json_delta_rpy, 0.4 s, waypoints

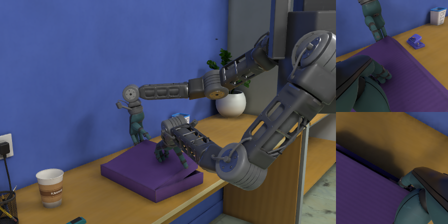R 542 -388 853, -54 50 -67, 36 -58 -73, 96, tips 15 -12 123, 21 99 126, 5 119 122, -12 107 121. L 409 -208 850, -29 -29 -91, -67 75 -3, 96, tips 15 12 123, 21 -106 124, 4 -107 125, -13 -107 121. Base. Camera 368 1159 1374, 5 -97 -24, -100 -5 -1

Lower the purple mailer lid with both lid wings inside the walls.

{"right": {"position": {"x": 2.5, "y": -3.3, "z": 6.5}, "rotation": {"roll": 2.2, "pitch": 1.6, "yaw": 0.0}, "thumb": {"thumb_x": 0.3, "thumb_y": -0.8, "thumb_z": -0.6}, "index": {"index_x": 0.1, "index_y": -8.0, "index_z": 2.2}, "middle": {"middle_x": -1.3, "middle_y": 3.4, "middle_z": -0.8}, "ring": {"ring_x": 0.0, "ring_y": -0.3, "ring_z": 0.8}}, "left": {"position": {"x": -0.4, "y": 0.4, "z": -0.9}, "rotation": {"roll": 0.1, "pitch": 0.1, "yaw": 0.0}, "thumb": {"thumb_x": -0.5, "thumb_y": -0.6, "thumb_z": -0.1}, "index": {"index_x": -0.1, "index_y": 0.3, "index_z": 0.1}, "middle": {"middle_x": -0.5, "middle_y": 1.2, "middle_z": 0.3}, "ring": {"ring_x": -0.1, "ring_y": 0.0, "ring_z": 0.0}}, "base": {"forward": -0.1, "left": -0.1, "turn_left": 0.0}}
